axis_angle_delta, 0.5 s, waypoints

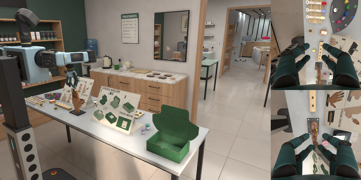R 390 16 1067, 9 3 -100, 100 0 9, 32, tips 19 -24 131, 19 24 131, -19 12 133, -19 -13 133. L 336 429 1130, 0 0 -100, 100 4 0, 32, tips 19 24 131, 19 -24 131, -19 -24 131, -19 24 131. Base. Camera -560 -1363 1515, 77 57 -30, 59 -81 -1

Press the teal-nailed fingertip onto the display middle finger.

right position: 0.0 0.0 -0.6; rotation: 0.74 -0.64 -0.21 0.3; gripper: 3.3; thumb: 0.0 0.0 0.0; index: 0.0 0.1 0.0; middle: 0.0 -1.1 -0.4; ring: 0.0 1.1 -0.3
left rotation: -0.23 -0.75 0.62 0.6; gripper: 3.2; index: 0.0 -0.1 0.0; middle: 0.0 0.0 0.0; ring: 0.0 0.0 0.1
base: 0.0 0.0 0.0
